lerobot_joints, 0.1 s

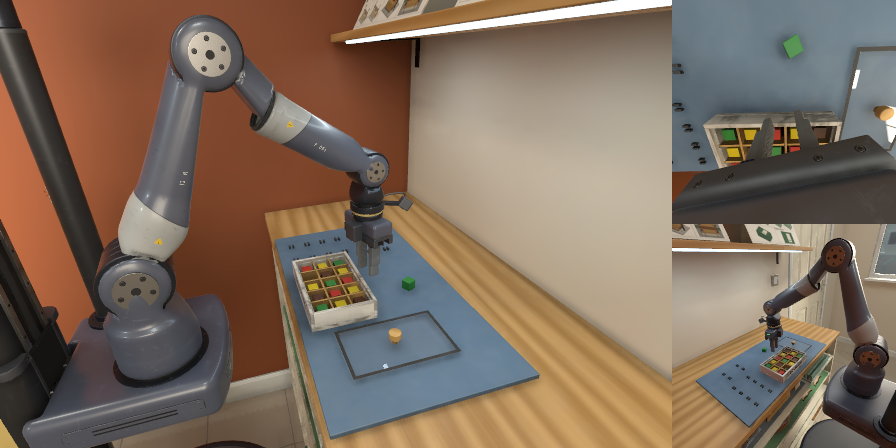R joints -8 33 91 0 56 -7, 489 62 79, -1 0 -100, 26 -97 0, 31. Torso joints 498. Base. Camera 250 -600 509, 23 88 -42, 96 -27 -5
{"j1.pos": -8.1, "j2.pos": 32.8, "j3.pos": 91.1, "j4.pos": 0.0, "j5.pos": 56.4, "j6.pos": -6.9, "grip.pos": 28, "t1.pos": 497.9, "forward.pos": 0.0, "left.pos": 0.0, "turn_left.pos": 0.0}

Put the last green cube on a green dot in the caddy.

{"j1.pos": -6.5, "j2.pos": 38.1, "j3.pos": 81.9, "j4.pos": -0.1, "j5.pos": 59.8, "j6.pos": -14.5, "grip.pos": 28, "t1.pos": 497.9, "forward.pos": 0.0, "left.pos": 0.0, "turn_left.pos": 0.0}
